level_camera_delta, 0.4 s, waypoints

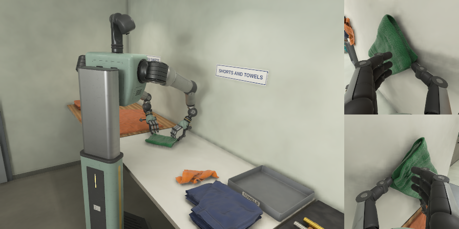R 65 680 1599, -51 81 -30, -70 -59 -40, 42, tips 0 -31 145, 23 29 146, 0 29 146, -23 29 147. L -116 677 1675, 32 74 -59, -35 67 66, 42, tips 0 31 145, 23 -29 147, 0 -28 146, -23 -29 147. Base. Camera 722, 1 30 95, 100 -5 0

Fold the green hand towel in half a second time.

R494495496500500500501t500500500i500500500m500500500r500501500 L503497494500500500499t500500500i500500500m500500500r500500501 B500500500
